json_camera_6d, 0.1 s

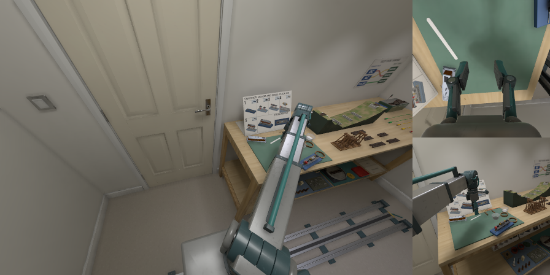R 523 16 906, 0 72 70, 16 69 -71, 45. Base. Camera 756, 0 -72 -70
{"arm": {"position": [0.523, 0.016, 0.906], "rotation": [0.986, -0.115, 0.118, 0.165, 0.687, -0.708], "gripper": 0.045}, "base": [0.000, 0.000, 0.000]}

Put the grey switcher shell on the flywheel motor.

{"arm": {"position": [0.454, -0.016, 0.940], "rotation": [0.999, -0.024, 0.024, 0.034, 0.696, -0.717], "gripper": 0.045}, "base": [0.000, 0.000, 0.000]}
